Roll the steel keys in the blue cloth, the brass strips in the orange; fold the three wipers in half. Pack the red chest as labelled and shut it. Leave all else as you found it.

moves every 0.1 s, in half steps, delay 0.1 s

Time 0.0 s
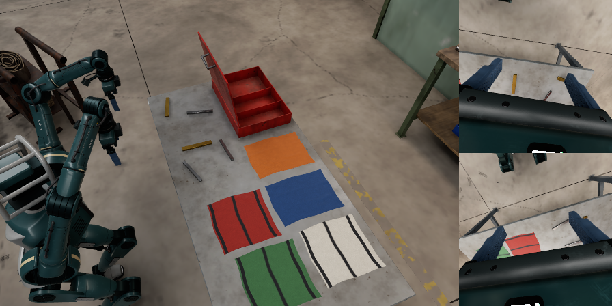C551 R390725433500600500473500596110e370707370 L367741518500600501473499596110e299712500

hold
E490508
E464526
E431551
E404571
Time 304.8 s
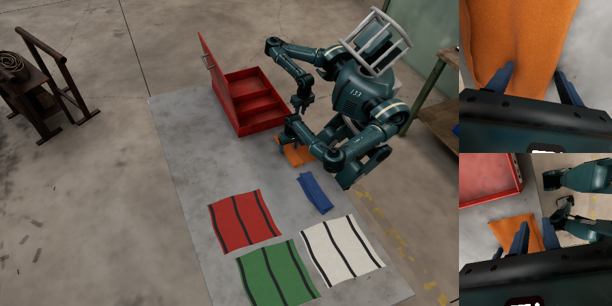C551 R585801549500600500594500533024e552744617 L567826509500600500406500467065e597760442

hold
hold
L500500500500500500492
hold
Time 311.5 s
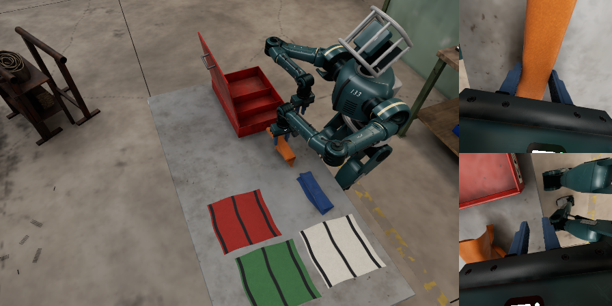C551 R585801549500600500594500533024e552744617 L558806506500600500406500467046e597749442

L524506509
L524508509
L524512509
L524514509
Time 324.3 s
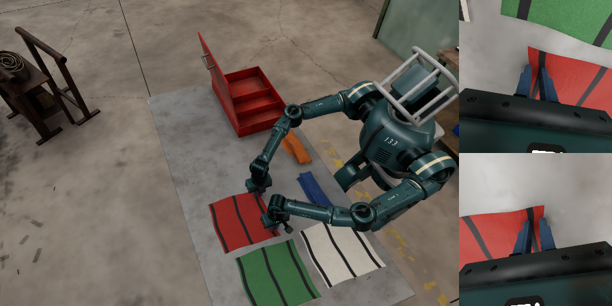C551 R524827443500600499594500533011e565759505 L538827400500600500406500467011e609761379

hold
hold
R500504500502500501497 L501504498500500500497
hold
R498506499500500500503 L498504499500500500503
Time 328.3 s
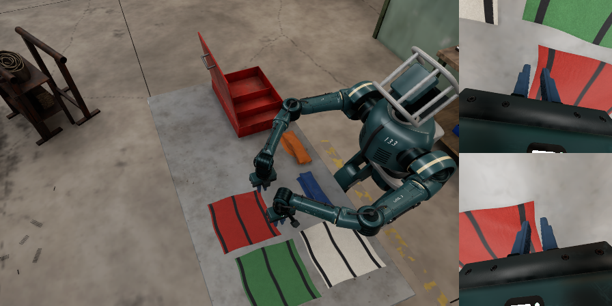C551 R527819444500600500594500533027e563756509 L542818401500600500406501466028e611756374

R479518493 L483518494
R483518494 L485518495
R487516495 L487516495
R489514496 L489514496
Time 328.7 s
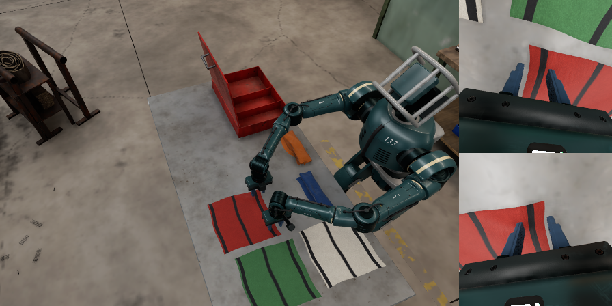C551 R523823442500600500594500533040e564758505 L538823400500600500406501466040e609758377

R491512497 L490512499
R496508501 L494508498
hold
R500500500
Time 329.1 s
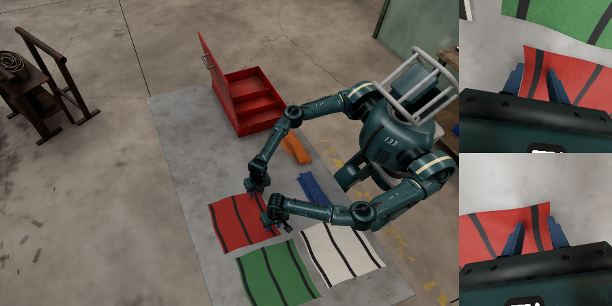C551 R522824442500600500594500533040e565759504 L537824400500600500406500466040e608759379

hold
hold
R500506500 L498506499
R498510499 L496510499
R498512499 L496512499
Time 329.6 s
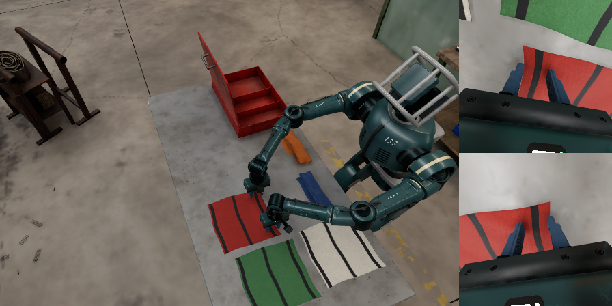C551 R522826442500600500594500533040e565760503 L537825399500600500406500466040e608760380

R498510499 L496510499
R500508500 L498510499
R500508500 L498508499
R500510500e500496500 L500508500
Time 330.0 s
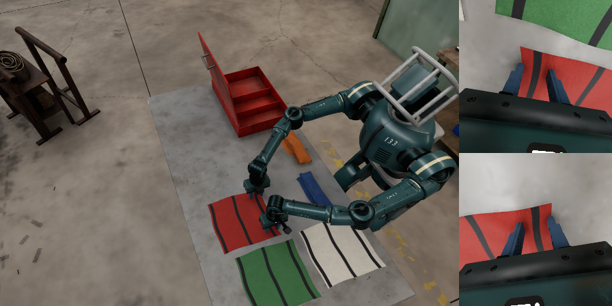C551 R522827442500600500594500533040e565760503 L536827399500600500406500466040e608761381

R500512500 L500510500
hold
hold
R500512500500500500495 L500510500500500500495
hold
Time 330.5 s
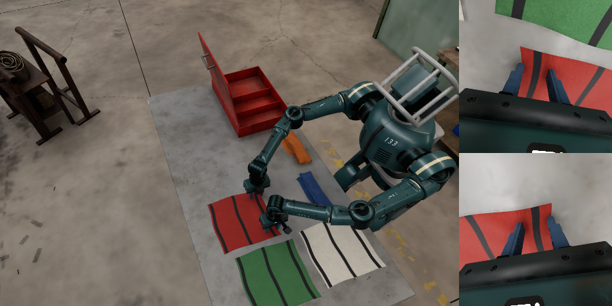C551 R522827442500600500594500533036e565759502 L536827399500600500406500466038e608761381

hold
hold
R499512502500500500497 L500510500500500500497
hold
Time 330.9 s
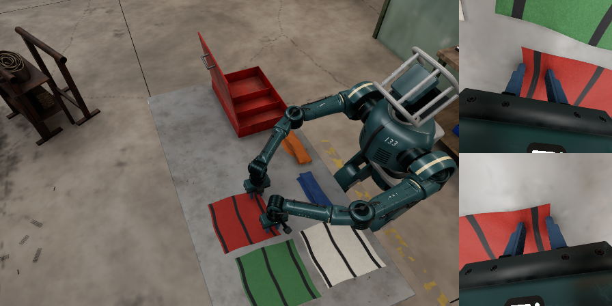C551 R522827442500600500594500533033e565759503 L536827399500600500406500467033e608761381

hold
hold
R499512502500500500497 L498510499500500500497
hold
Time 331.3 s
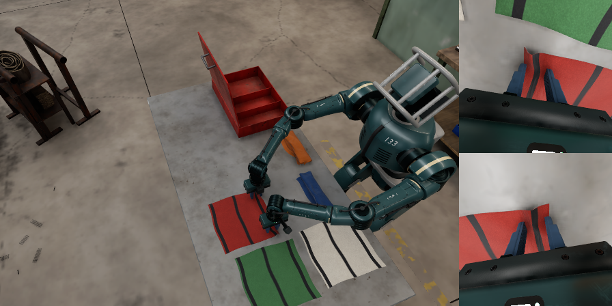C551 R522827442500600499594500534030e565759503 L536827399500600500406500467030e608761381

hold
hold
R499512502503500499497 L501510498500500500497
hold
hold
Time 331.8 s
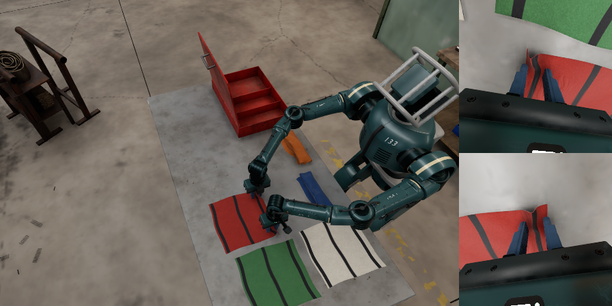C551 R522827442500600500594500534027e565759502 L536827399500600500406500467027e608761381

hold
R499512502500500500497 L498510499501500498497
hold
L501510498500500500500
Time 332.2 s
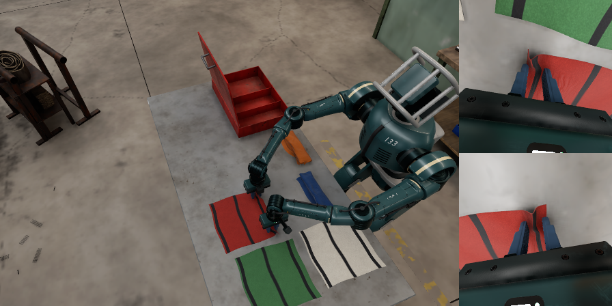C551 R522827442500600500594500534024e565759502 L536827399500600500406500467025e608761381

hold
R499512502500502500496 L501510498500500500496
hold
hold
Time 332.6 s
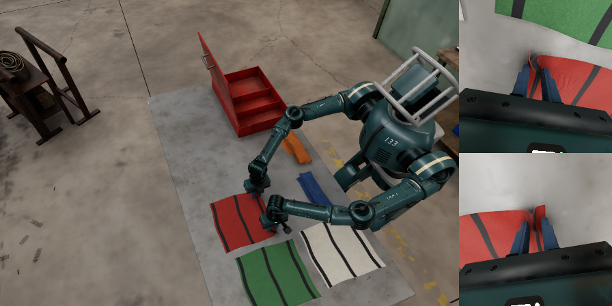C551 R522827442500600499594501533021e565759503 L536827399500600500406500467021e608761381

hold
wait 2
R499512502501500498495 L501510498500500500495
hold
hold
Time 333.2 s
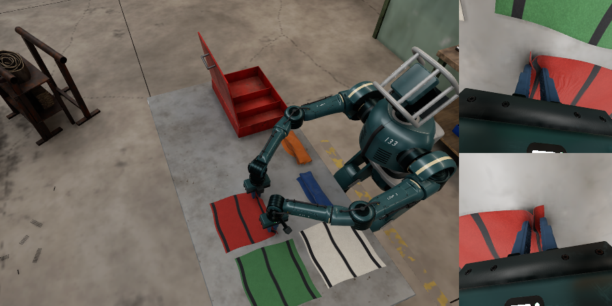C551 R522827442500600499594500533016e565760502 L536827400499600500405499467017e608761380

R499510502502500501500
R499510502502500501496 L501510498501498498495
Le499496502
hold
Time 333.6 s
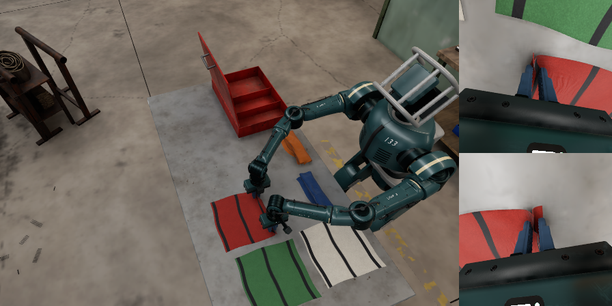C551 R522827442500600500594500533012e565759502 L536827400500600500406500467012e608760381

L501510498498500499500
R501510503500500500496 L501510498498500499497
hold
R499510502501500498497 L501510498501500498497
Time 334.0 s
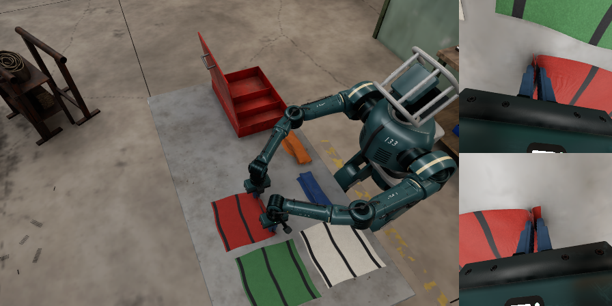C551 R522827442499600499594501533007e565759503 L536827400500600500406499467009e608760381

L503508499
R501510503503500499505 L503508499500500500505
hold
hold
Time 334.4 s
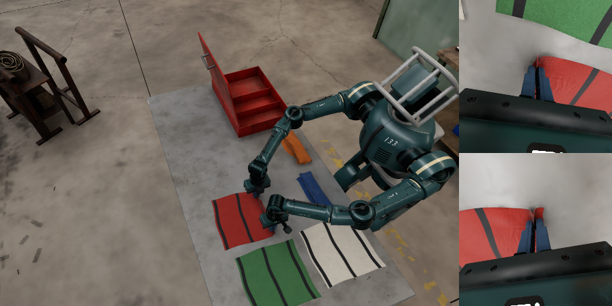C551 R522827442500600500594500534005e565759502 L536827400499600500406499467005e608760380

R501510503500500500497 L501508496499500497497
hold
hold
hold
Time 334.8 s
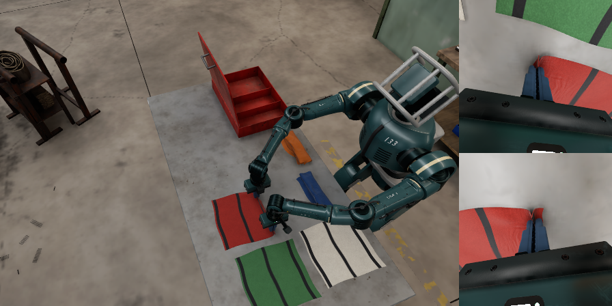C551 R523827442500600500594501534002e565759503 L536827400500600500406500467002e608760381

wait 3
R501504504 L503504499
R502500505 L504498499
R503494503 L505492498
R505486504 L507486498
R507480505 L508480501
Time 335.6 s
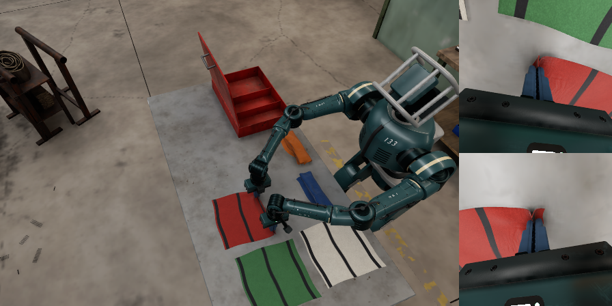C551 R523826442500600500594500534002e565758505 L537825400500600500406500467002e608759379

R509478505 L509478503
R514472507 L516472504
R522466510 L525466507
R531458513 L535460510
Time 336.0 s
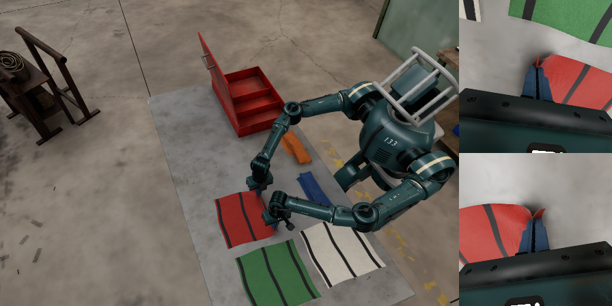C551 R527819443500600500594500534002e563755509 L541819401500600500406500467002e610756374

R541456515 L542456513
R547460517 L548460515
R546468519 L550468516e523476466
R546478519e498482535 L550478516
